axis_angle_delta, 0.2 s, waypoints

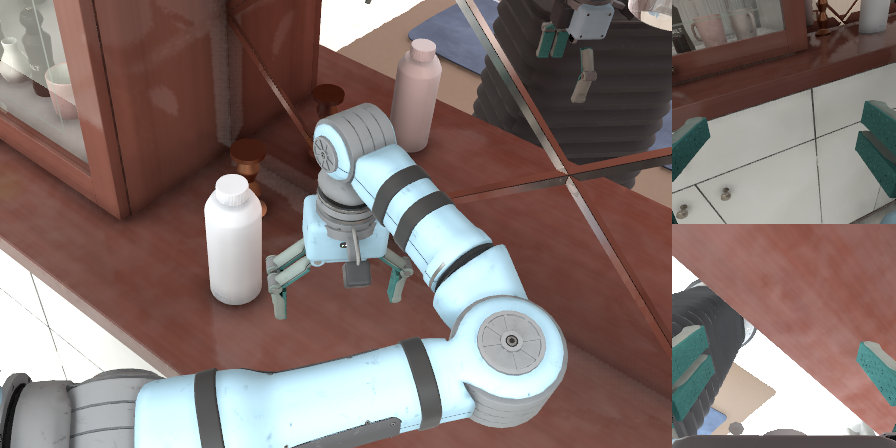R 277 -417 1114, 0 0 -100, 0 -100 0, 120. L 534 247 936, 45 -88 -16, -89 -43 -16, 120. Camera -247 -297 1767, 70 -15 -70, -14 -99 7

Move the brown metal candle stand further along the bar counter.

stay
